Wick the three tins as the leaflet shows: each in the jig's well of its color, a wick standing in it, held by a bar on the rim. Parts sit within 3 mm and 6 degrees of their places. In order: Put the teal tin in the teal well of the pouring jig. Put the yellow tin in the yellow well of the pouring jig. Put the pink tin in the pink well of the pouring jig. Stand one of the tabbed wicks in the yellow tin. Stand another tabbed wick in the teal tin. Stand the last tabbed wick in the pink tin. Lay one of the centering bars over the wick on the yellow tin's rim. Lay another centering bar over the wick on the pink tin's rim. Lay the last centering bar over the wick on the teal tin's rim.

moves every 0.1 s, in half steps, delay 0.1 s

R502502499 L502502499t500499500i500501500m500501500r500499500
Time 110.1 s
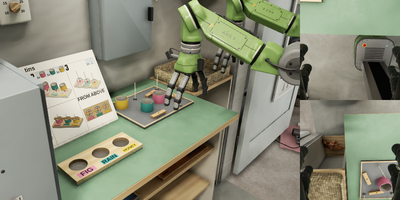C526 R584602544500600500431500428126t518426647i518574647m482574647r482426647e653556513 L533603467500600500569500572126t518574647i518426647m482426647r482574647e599562435

R510502503500502500500 L499504504500504500500t500494500i500506500m500506500r500494500
R520502510500506500500 L498510513500510500500t500488500i500512500m500512500r500488500
R538500518500510500500 L494518525500518500500t500489500i500512500m500512500r500488500e488504508
R557502529500516500500 L492528539500528500500t500491500i500511500m500511500r500489500e483506512
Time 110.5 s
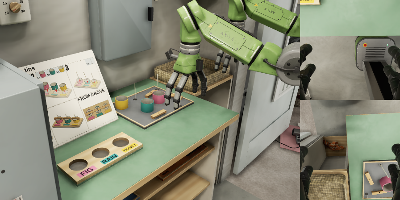C526 R587602545500600500429500430126t518426647i518574647m482574647r482426647e654556513 L533604469500600500573500568114t518565647i518435647m482435647r482565647e599563436

R565502534500518500500e536514494 L489532546500534500500t500494500i500511500m500511500r500489500e490502508
R565502534500518500500 L487534549501536502500t500495500i500511500m500511500r500489500
R554502528500516500500 L486534551501536502500t500495500i500511500m500511500r500489500
R538502518499512498500 L487536553502536499500t500493500i500511500m500511500r500489500
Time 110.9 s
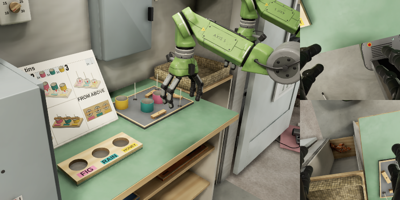C526 R601602553499600500420499440126t518426647i518574647m482574647r482426647e662558511 L530611479500600499588500548092t518556647i518448647m482448647r482552647e594563439

R520502510501506497500 L487534549502536499500t500492500i500504500m500504500r500496500
R508502504 L488532544501534502500t500491500i500505500m500505500r500495500
L492526537501526502500t500491500i500504500m500504500r500496500
L497518527503518501500t500499500i500506500m500506500r500494500
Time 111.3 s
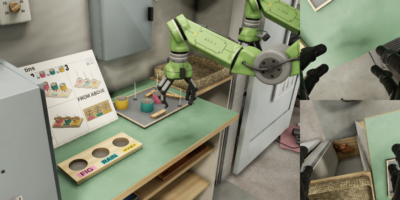C526 R604602555500600500418500443126t518426647i518574647m482574647r482426647e665559510 L527618490501600499597500524075t518547647i518456647m482456647r482544647e589566445

L498510513503512501500t500488499i500524496m500524496r500476496
Lt500499500i500501500m500501500r500499500
Lt500493499i500504499m500504499r500496499e497518503
Re500498500 Lt500503500i500488501m500488501r500512501e498518501
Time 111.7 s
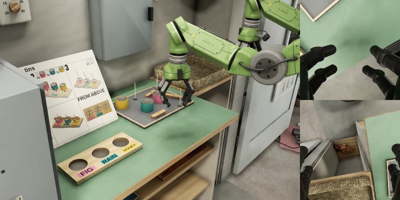C526 R604602555500600500418500443126t518426647i518574647m482574647r482426647e665559510 L527619493500600500599500517056t518539647i518468646m482468646r482532646e587567446

L500502500
hold
Lt500501500
Li500499500m500499500r500501500 B504501498
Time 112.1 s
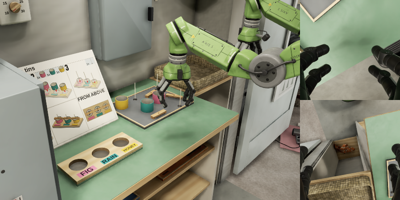C526 R604602555500600500418500443126t518426647i518574647m482574647r482426647e665558510 L526619493500600500598500517066t518541647i518459646m482459646r482541646e587570447

B513503492
B524507484
B535510477
B544511472
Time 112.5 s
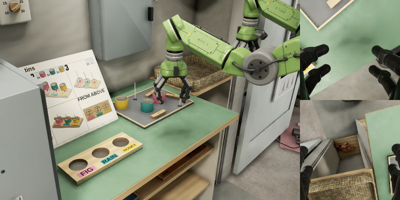C526 R602602559499600501416500446126t518426647i518574647m482574647r482426647e661558513 L522619500500600500599500514066t518541647i518459646m482459646r482541646e582570451

B549512470
B549512469
B545511471
L505498497 B539510475
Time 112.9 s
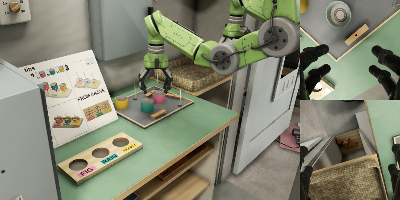C526 R592603575500600500411500454126t518426647i518574647m482574647r482426647e649558522 L507620524500600500600500505066t518541647i518459646m482459646r482541646e564570468

B530508481
B519505488
hold
hold
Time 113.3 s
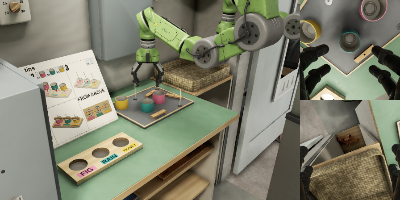C526 R588603584500600500409500458126t518426647i518574647m482574647r482426647e641558530 L501620537500600500600500500066t518541647i518459646m482459646r482541646e553570480

hold
hold
hold
hold
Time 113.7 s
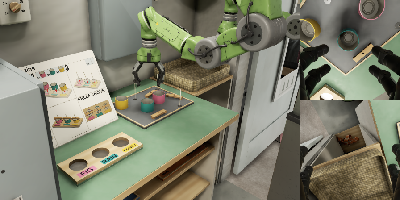C526 R589602583500600500409500458126t518426647i518574647m482574647r482426647e641558530 L502619536500600500600500500066t518541647i518459646m482459646r482541646e553570480

hold
hold
hold
hold
